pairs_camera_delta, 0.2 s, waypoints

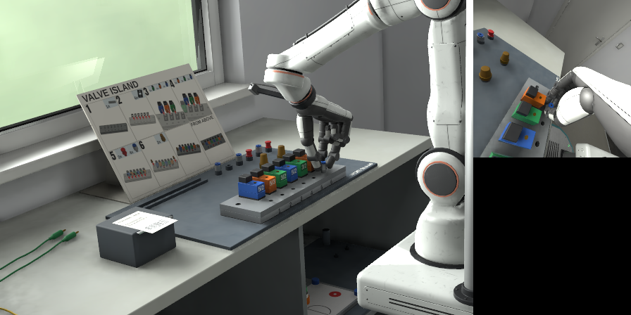R 209 9 1936, 10 95 31, 68 -29 67, 7, tips 22 51 176, 34 78 178, 9 81 178, -14 61 80, -31 59 72. Base. Camera 656, -8 -95 -29

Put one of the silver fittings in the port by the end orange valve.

position x=+1 y=+3 z=+1 grip=-7 thumb thumb_x=+0 thumb_y=+11 thumb_z=-3 index index_x=-1 index_y=-6 index_z=-2 middle middle_x=+0 middle_y=-6 middle_z=-2 ring ring_x=+0 ring_y=+0 ring_z=+0 little little_x=+1 little_y=+0 little_z=+1 | base forward=+0 left=+0 turn_left=+0.0
